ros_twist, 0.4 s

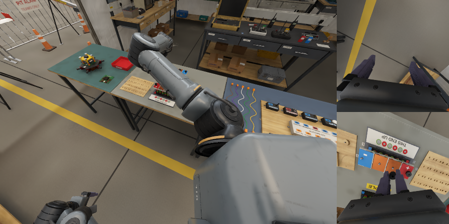R 268 -748 146, 0 0 -100, 98 18 0, 18. L 534 30 20, 0 0 -100, 0 100 0, 94. Base. Head -85 55. Camera 166 -72 715, 5 -57 -82, -100 -8 0

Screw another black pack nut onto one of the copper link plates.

right_twist: {linear: {x: 0.000, y: -0.001, z: -0.022}, angular: {x: 0.00, y: 0.00, z: 0.06}}
right_gripper: {position: 0.000}
left_twist: {linear: {x: 0.000, y: 0.000, z: 0.000}, angular: {x: 0.00, y: 0.00, z: 0.00}}
left_gripper: {position: 0.094}
cmd_vel: {linear: {x: 0.000, y: 0.000}, angular: {z: 0.000}}
head: {pan: 0.00, tilt: 0.00}
